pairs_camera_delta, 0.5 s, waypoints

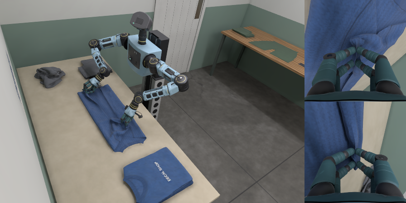R -543 -85 1740, -71 71 3, -44 -40 -80, 0, tips 19 -9 128, 19 7 128, -19 9 129, -19 -7 128. L -197 151 1509, -48 81 34, -34 19 -92, 0, tips 19 9 128, 19 -6 127, -19 -7 128, -19 6 127. Base. Camera 1148, 12 -76 -64

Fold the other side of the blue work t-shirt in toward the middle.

R: position x=+1 y=+0 z=+0 rotation rx=+0.5 ry=+0.6 rz=-0.6 grip=+15 thumb thumb_x=+0 thumb_y=-9 thumb_z=+3 index index_x=+0 index_y=+11 index_z=+4 middle middle_x=+0 middle_y=+9 middle_z=+3 ring ring_x=+0 ring_y=-11 ring_z=+3 | L: position x=-7 y=+6 z=-4 rotation rx=+3.4 ry=+3.5 rz=-3.5 grip=+15 thumb thumb_x=+0 thumb_y=+9 thumb_z=+3 index index_x=+0 index_y=-13 index_z=+4 middle middle_x=+0 middle_y=-11 middle_z=+3 ring ring_x=+0 ring_y=+12 ring_z=+4 | base forward=+0 left=+0 turn_left=+0.0
